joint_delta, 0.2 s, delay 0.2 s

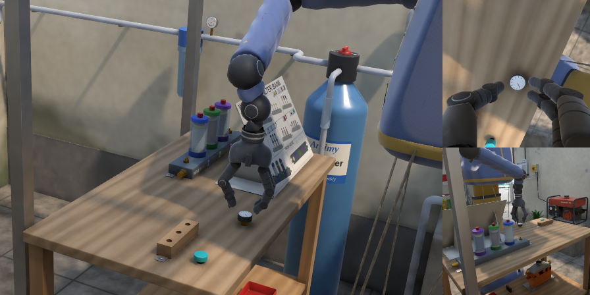R joints 80 25 -115 120 -68 -23 -12, 508 -52 66, 1 0 -100, -97 -25 -1, 46, tips 0 -35 177, 15 34 178, -15 33 178. Torso joints 882. Base. Camera -21 1427 798, 36 -87 -35, -91 -41 8

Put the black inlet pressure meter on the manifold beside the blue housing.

R489496487484518489486495t500505498i500496499m500497499 B500500500
